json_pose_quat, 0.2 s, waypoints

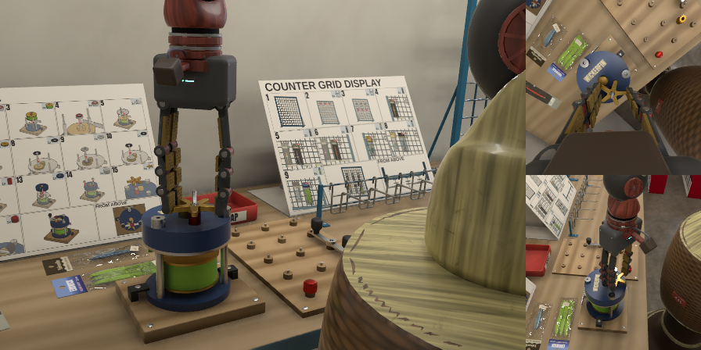R 403 -98 168, 1 0 -100, -98 -17 -1, 52. Camera 84 472 385, 36 -89 -28, -93 -38 2
{"arm": {"position": [0.403, -0.098, 0.168], "rotation": [0.004, -0.766, 0.642, -0.001], "gripper": 0.052}}

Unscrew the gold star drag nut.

{"arm": {"position": [0.404, -0.099, 0.168], "rotation": [0.000, -0.899, 0.438, -0.002], "gripper": 0.042}}
